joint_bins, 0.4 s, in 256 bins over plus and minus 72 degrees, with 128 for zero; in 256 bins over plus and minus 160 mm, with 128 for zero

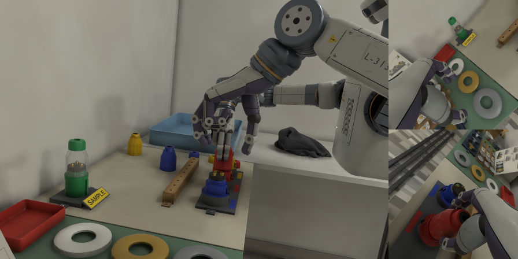R joints 78 39 -78 111 96 -63 -22, 450 -26 894, 0 0 -100, -1 100 0, 51, tips 15 13 124, 24 79 125, 6 79 125, -10 41 58, -21 41 52. L joints 108 95 -81 124 94 -76 15, 417 386 1033, 0 0 -100, -96 26 -1, 60, tips 15 -10 124, 24 -84 125, 6 -84 125, -10 -40 66, -22 -39 59. Torso joints 600. Camera 374 938 1171, 17 -96 -21, -98 -20 9

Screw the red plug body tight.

129 128 125 151 70 115 231 93 130 147 123 128 119 127 128 119 126 127 130 128 128 129 127 128 128 128 128 128 128 128 158 128 128 128 128 128 128 128 128 128 128 128 128 128 128 128 128
